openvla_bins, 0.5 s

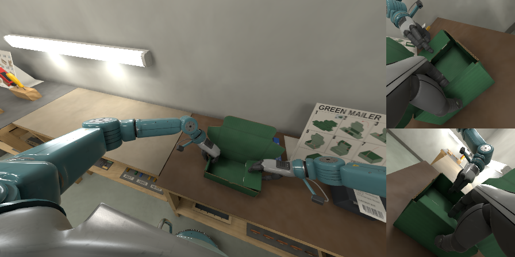R 266 193 540, -28 56 78, -87 -50 5, 26, tips 15 18 124, 15 75 125, 6 44 74. L 83 154 609, 7 69 72, -92 -23 31, 1, tips 15 -33 125, 17 -52 123, 7 -46 59. Base. Head 19 47. Camera 587, 0 -68 -73

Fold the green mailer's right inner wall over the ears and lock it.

128 129 128 127 128 128 66 128 130 128 128 128 128 128 128 128 128 128 128 128 128 128 0 128 128 128 128 128 128 128 128 128 128 128 128 128 128
